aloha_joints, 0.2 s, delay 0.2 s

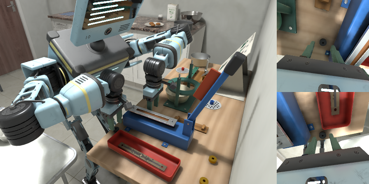R joints 133 38 -86 127 -79 93 -102, 387 -127 897, 0 0 -100, 21 -98 0, 43. L joints 149 24 -105 113 -71 77 -85, 434 64 899, 1 0 -100, 20 -98 0, 54. Torso joints 304. Base. Camera 874 -506 1434, -58 62 -53, 74 68 -1
[2.594, 0.420, -1.838, 1.968, -1.235, 1.350, -1.478, 0.49, 2.313, 0.661, -1.504, 2.221, -1.372, 1.630, -1.779, 0.39, 0.304, 0.000, 0.000, 0.000]

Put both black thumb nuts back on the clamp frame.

[2.582, 0.416, -1.845, 1.969, -1.251, 1.341, -1.472, 0.49, 2.305, 0.656, -1.507, 2.228, -1.380, 1.624, -1.770, 0.39, 0.304, 0.000, 0.000, 0.000]
